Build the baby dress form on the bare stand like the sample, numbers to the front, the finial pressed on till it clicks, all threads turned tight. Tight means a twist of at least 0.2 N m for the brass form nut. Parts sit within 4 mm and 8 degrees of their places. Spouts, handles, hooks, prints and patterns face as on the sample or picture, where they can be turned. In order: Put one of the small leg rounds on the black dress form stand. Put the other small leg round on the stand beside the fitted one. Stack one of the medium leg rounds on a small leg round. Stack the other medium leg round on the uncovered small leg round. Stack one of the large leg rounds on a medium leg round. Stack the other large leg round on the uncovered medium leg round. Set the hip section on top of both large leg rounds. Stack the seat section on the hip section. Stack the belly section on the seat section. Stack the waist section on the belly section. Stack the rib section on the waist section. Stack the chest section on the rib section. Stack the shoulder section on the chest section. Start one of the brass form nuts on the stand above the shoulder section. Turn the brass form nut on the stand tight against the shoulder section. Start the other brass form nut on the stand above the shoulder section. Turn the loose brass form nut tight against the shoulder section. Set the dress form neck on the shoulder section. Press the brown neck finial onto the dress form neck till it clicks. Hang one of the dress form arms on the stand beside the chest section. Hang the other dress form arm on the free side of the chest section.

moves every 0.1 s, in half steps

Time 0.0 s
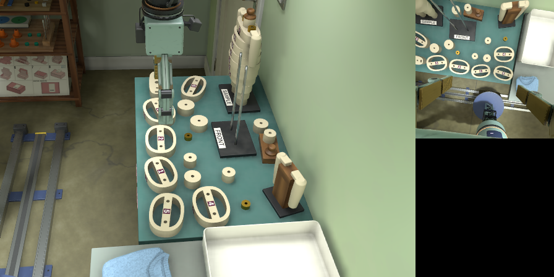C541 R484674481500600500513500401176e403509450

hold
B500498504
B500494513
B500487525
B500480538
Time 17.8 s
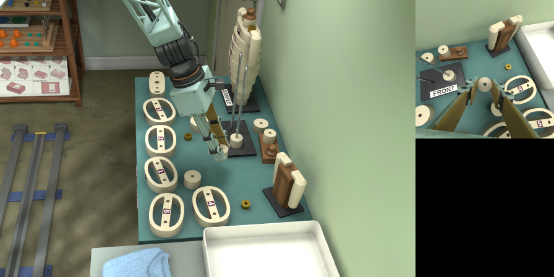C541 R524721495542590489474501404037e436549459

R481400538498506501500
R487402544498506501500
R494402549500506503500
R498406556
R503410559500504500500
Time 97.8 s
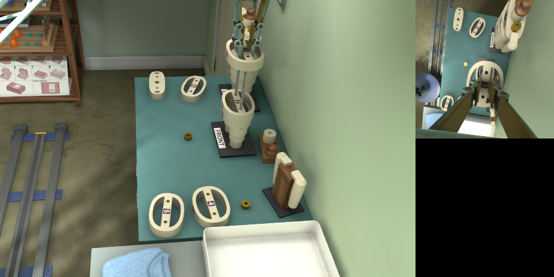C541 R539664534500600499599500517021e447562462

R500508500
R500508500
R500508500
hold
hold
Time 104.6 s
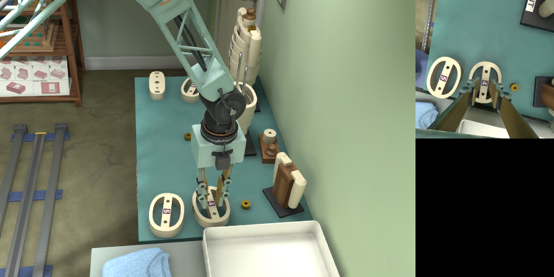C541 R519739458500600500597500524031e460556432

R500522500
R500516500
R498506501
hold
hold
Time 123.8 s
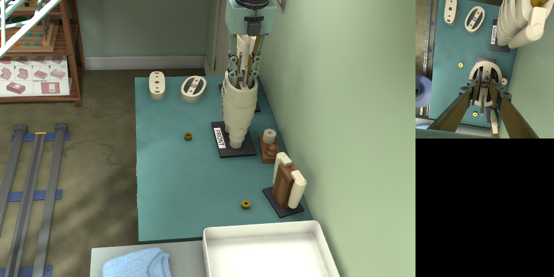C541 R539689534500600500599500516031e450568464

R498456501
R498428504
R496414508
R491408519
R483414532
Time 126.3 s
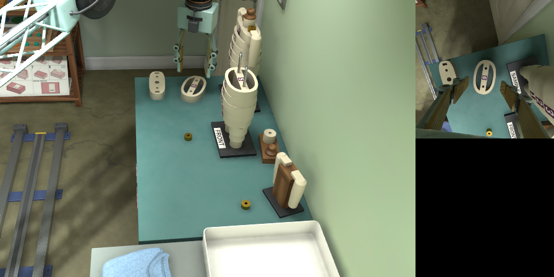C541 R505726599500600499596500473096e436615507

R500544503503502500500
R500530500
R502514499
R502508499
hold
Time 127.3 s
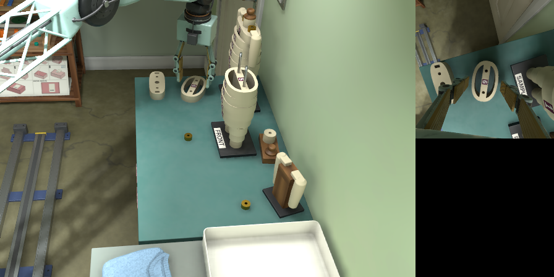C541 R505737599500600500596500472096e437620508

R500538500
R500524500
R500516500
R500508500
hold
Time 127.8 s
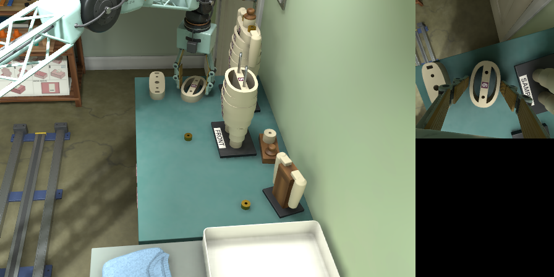C541 R505744599500600500596500472096e438624508

hold
R500498500500500500476
hold
hold
hold
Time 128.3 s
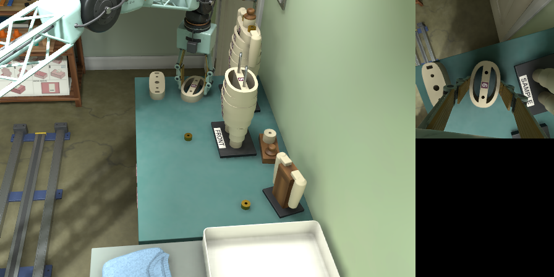C541 R505744599500600500596500472082e438624508

hold
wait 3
R498482504
R494458509
R492426513500498500500
R492410513500496500500
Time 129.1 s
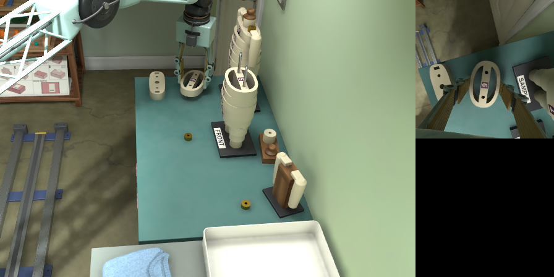C541 R504736601500600500596500473082e437620508

R495396511500494500500
R497390507498490501500
R500384500498488501500
R503388493498488501500
R507388483498488501500
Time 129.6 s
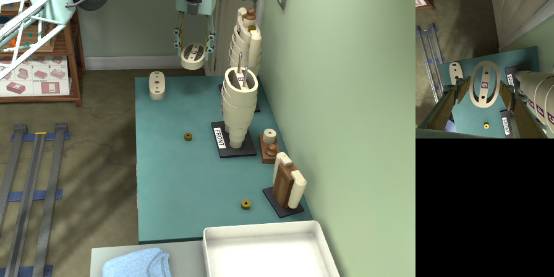C541 R503707602501600501598500481082e434608506

R512392476498488501500
R519394464498488501500
R524400455498488501500
R529406442498488501500
R534416434498488501500
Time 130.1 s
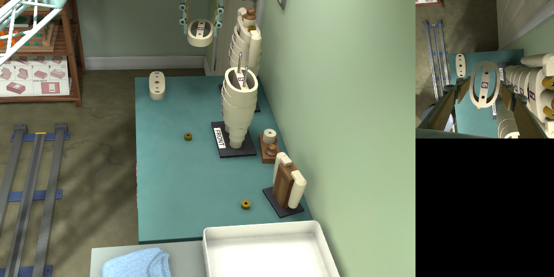C541 R509680592501600501600499493082e435593498

R539424425498486501500
R543434420498486501500
R546444413496488501500
R546452407497488500500
R550464405497488500500
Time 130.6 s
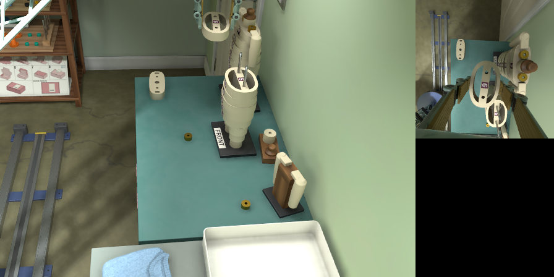C541 R520664570500600500600500505082e439575483

R552470401498488501500
R553480403498488501500
R552486401497490500500
R549494408497492500500
R544498417
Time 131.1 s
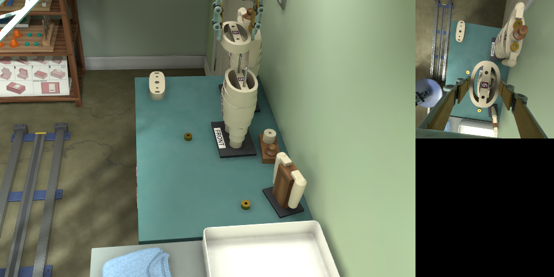C541 R533658544500600501599500515082e444564467

R535506435497498500500
R525508452
R512508476
R504506492
R500506500
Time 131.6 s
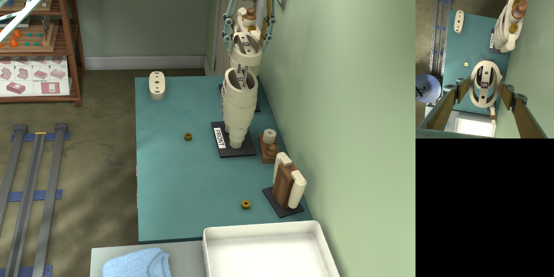C541 R539660534500600500599500516082e447561461

R500508500
R500506500
hold
hold
R500508500
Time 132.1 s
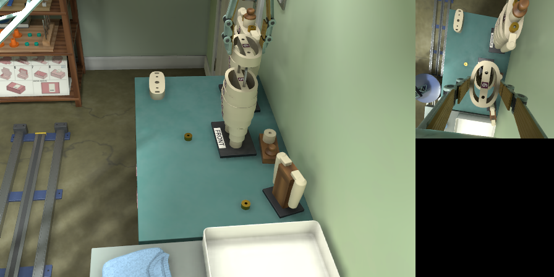C541 R539661534500600499599500516082e447561462

R500516500
R500518500
R500512500
R500510500
R501510502
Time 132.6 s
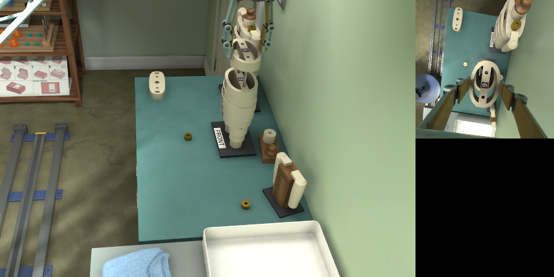C541 R539665534500600499599500516082e447562462

R500508500
R500506500
hold
R500502500
hold
hold
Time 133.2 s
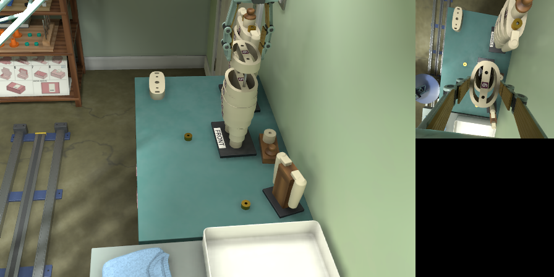C541 R539667534500600499599500516082e447562462

R498516501
R498534501
R500554500
R502562499
R500556500
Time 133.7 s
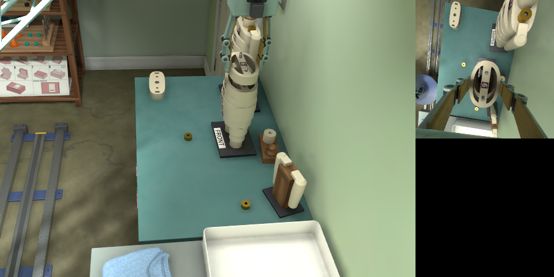C541 R539678534499600499599501516082e449565463

R500540500
R500520500
R500512500502500499514
hold
hold
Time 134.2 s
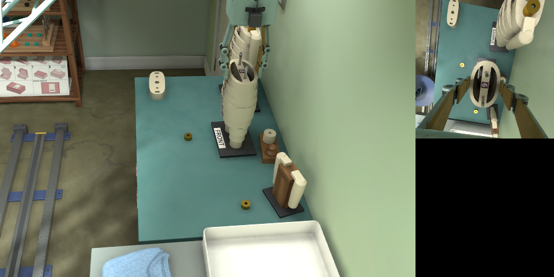C541 R539683534500600500599500516091e449566464

hold
hold
hold
R500480500
R497456502
R491430509
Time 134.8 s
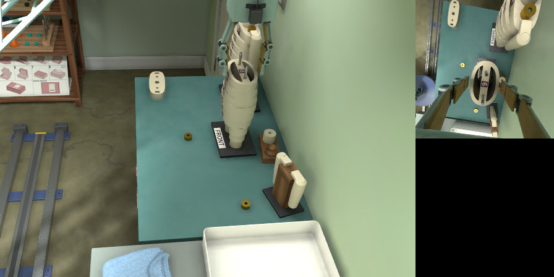C541 R539678534500600500599500516096e449565463

R485422516500500500494
R473432527
R461446538498500501489
R447476550498502501500
R440502561498502501495
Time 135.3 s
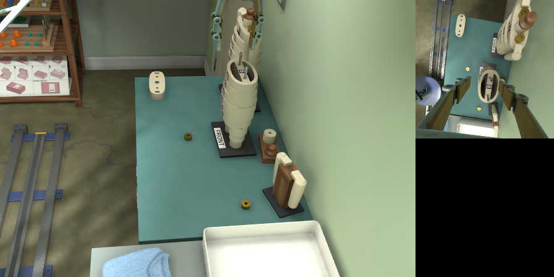C541 R531663542500600500599500515085e442560466

R430526570
R427544573500502500494
R429558569
R432564566501502502496
R436568566
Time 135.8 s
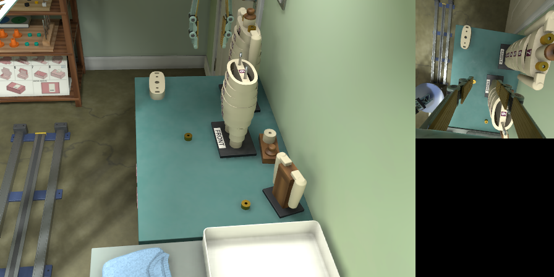C541 R512675560500600499599500513070e434562477

R437572563503502500500
R437572560503502500500
R439576559503502500500
R442578559
R441578558503502500500
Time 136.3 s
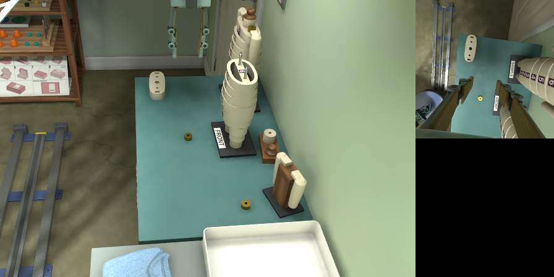C541 R496694576500600499599500512070e428571489

R443580558
R442582557503502500500
R444584555
R444582553503502500500
R450578551
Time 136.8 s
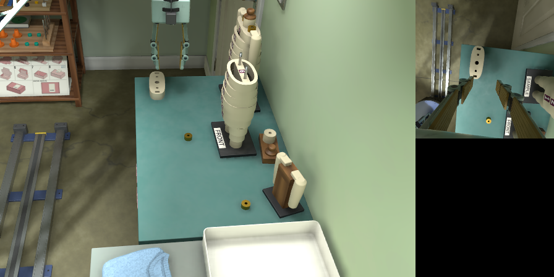C541 R481716591500600499600500510070e422583502

R454572546503502500500
R464562539
R469552529
R476538522
R483528517
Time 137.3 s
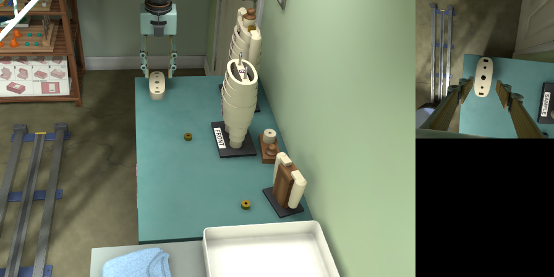C541 R472731600500600499600500509070e419594510

R493516510
R495508504
R498502501
R500500500500500500500
R500500500
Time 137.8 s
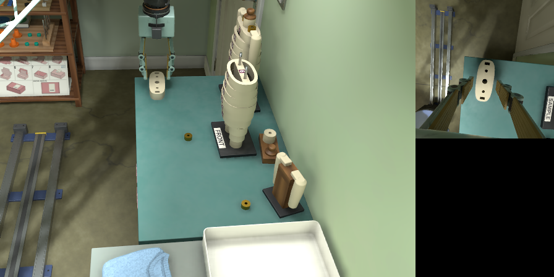C541 R471734602500600500600500509070e418595511

hold
hold
hold
R500518500
R500536500
R500544500
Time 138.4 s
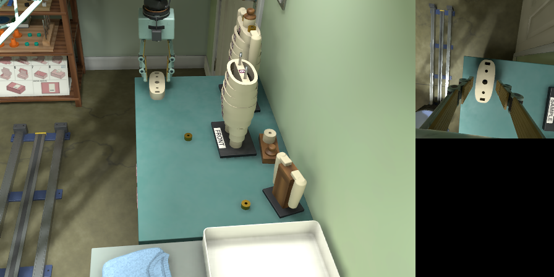C541 R471737602500600500600500509070e419598511

R500536500
R501522502
R500518500
R500508500
hold
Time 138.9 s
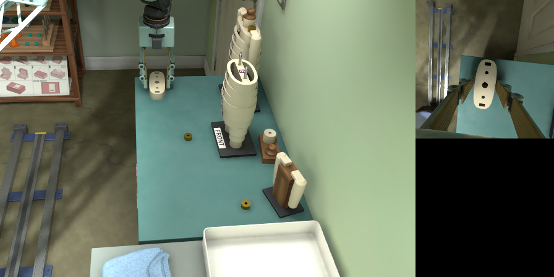C541 R471743602500600500600500509070e419601513

hold
R499500498500500500476
hold
R500500500
hold
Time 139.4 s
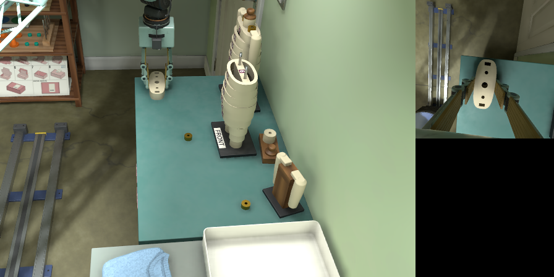C541 R471743602500600500600500509056e419601513

hold
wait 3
R502480499
R503456498
R505426494
R510410490
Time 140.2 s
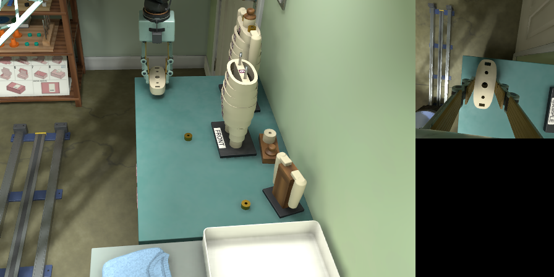C541 R471736601500600501600500509056e419595511

R519398482
R526396474498498501500
R533398467
R539398462498498501500
R546406457498498501500
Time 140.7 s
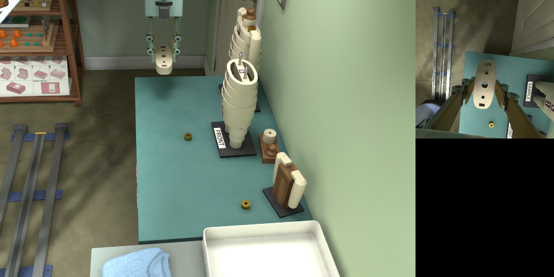C541 R478709594500600501599500510056e420579501

R551412451
R556418445497498500500
R559420442497496500500
R562428438
R565432436
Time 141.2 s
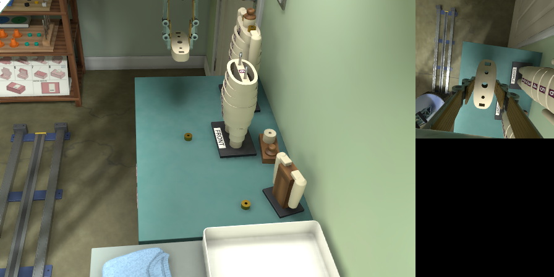C541 R493687580500600501599500513056e425567489

R568438434498498501500
R570440432
R570446430497498500500
R572450428497498500500
R576452428
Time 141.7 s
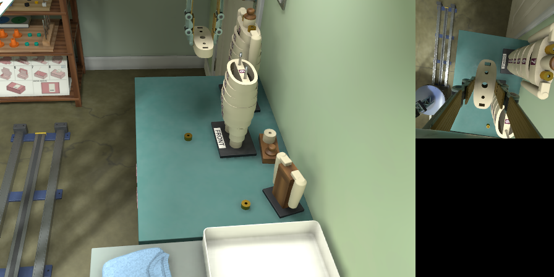C541 R511672562500600501599500514056e433561477

R575456426499498498500
R577460425499498498500
R575464423
R572472428497498500500
R563478437
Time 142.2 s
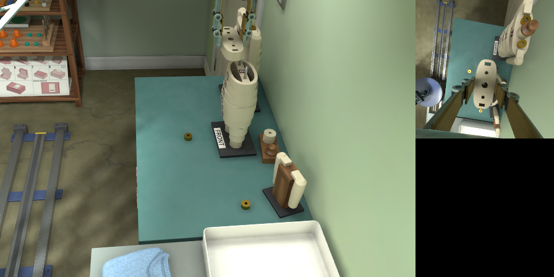C541 R530661542499600501599501516056e442560465

R551486451
R537496466
R520502483
R506504495
R500506500
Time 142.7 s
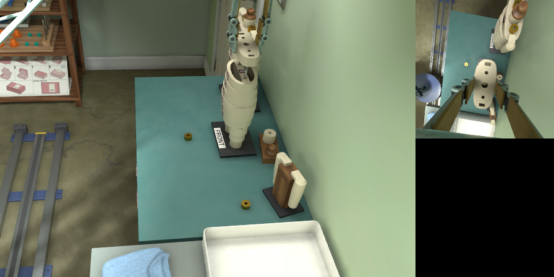C541 R539660534499600500599501516056e447562462

R500508500
hold
hold
hold
hold
hold
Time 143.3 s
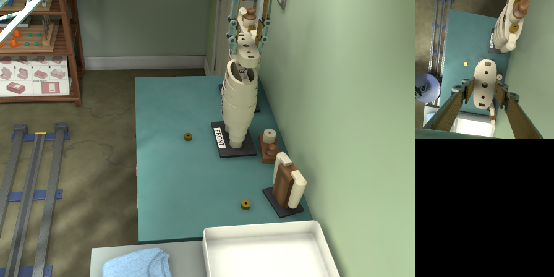C541 R539661534500600499599500516056e447561462

R500510500
R500518500
R500518500
R500512500
R500508500
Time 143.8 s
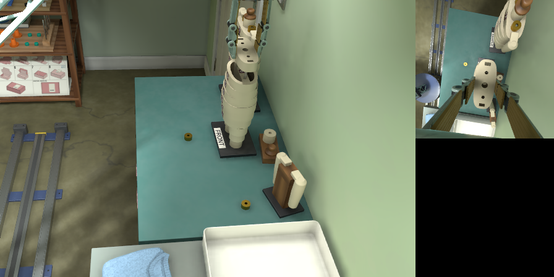C541 R539665534500600499599500516056e447562462

R500510500
R498508501
R498506501
R500504500
hold
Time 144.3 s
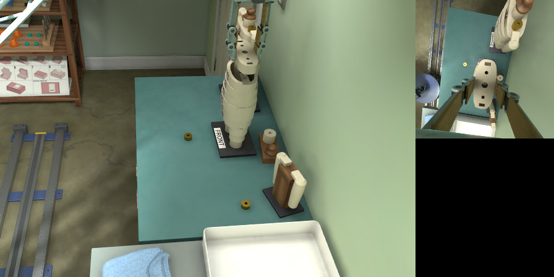C541 R539666534500600499599500516056e447562462

hold
hold
R500508500
R500520500
R500532500
R500536500
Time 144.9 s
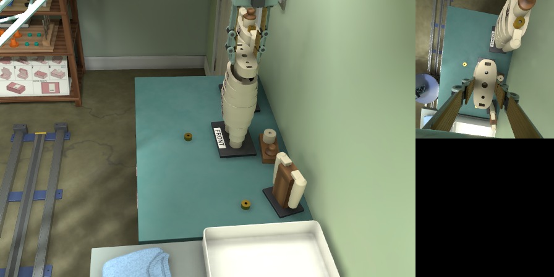C541 R539670534500600499599500516056e448563463

R500530500
R500522500
R500512500
R500508500500500500514
hold
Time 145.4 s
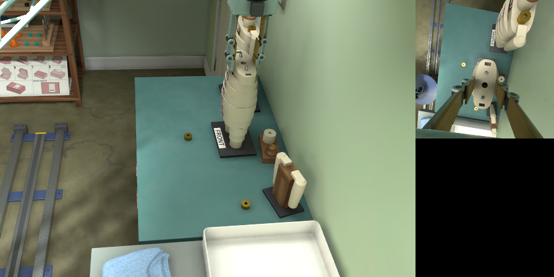C541 R539676534500600499599500516056e449564463

hold
hold
hold
hold
R497484500
R493466500
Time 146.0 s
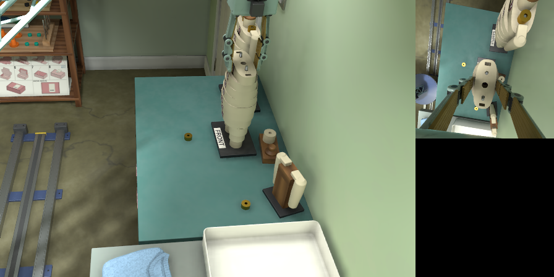C541 R539675534500600499599500516070e448564463

R480452500
R464452501500496500492
R440462499500488500500
R420478499500480500482
R404504497500472500500
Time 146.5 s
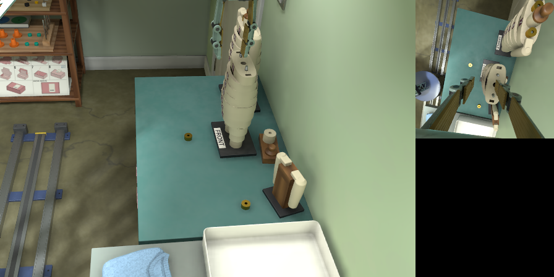C541 R527665534501600500597499524057e438552460

R399528497498466501484
R402556497498464501500
R416574499500464503493
R430592499500464503500
R447600499500464503500
